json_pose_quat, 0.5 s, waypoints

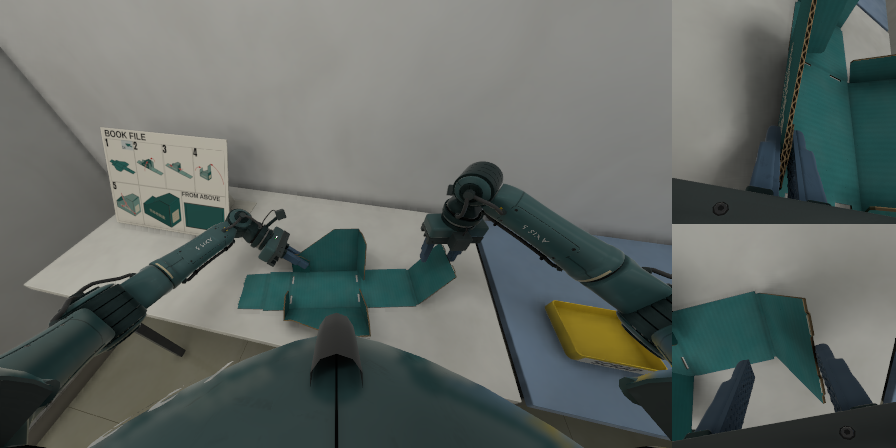R 428 -242 144, 1 -1 -100, 3 -100 1, 56. L 481 93 38, -19 -79 -58, -95 0 30, 8. Base. Head 0 46. Camera 109 1 578, 70 0 -72, 0 -100 0
{"right": {"position": [0.428, -0.242, 0.144], "rotation": [0.003, 1.000, 0.013, 0.005], "gripper": 0.056}, "left": {"position": [0.481, 0.093, 0.038], "rotation": [0.407, 0.674, -0.579, 0.212], "gripper": 0.008}, "base": [0.000, 0.000, 0.000], "head": [0.002, 0.798]}

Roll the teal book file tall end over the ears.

{"right": {"position": [0.425, -0.145, 0.139], "rotation": [0.014, 1.000, 0.012, 0.001]}, "left": {"position": [0.481, 0.088, 0.037], "rotation": [0.404, 0.675, -0.580, 0.211], "gripper": 0.006}}
